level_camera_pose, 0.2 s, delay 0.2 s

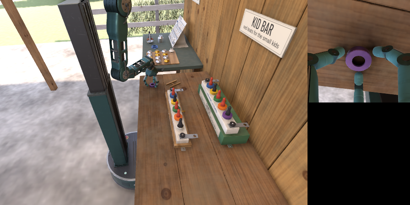R -49 728 1117, -1 100 0, -29 0 -96, 61, tips 0 -38 152, 33 19 153, -34 20 152. Base. Camera 747, -3 64 77, 100 5 0
R488682529499600500471500404061t500500500i500500500m500500500 B500500500

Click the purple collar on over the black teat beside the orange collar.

R488683529500600500471500404046t500508500i492495500m506497500
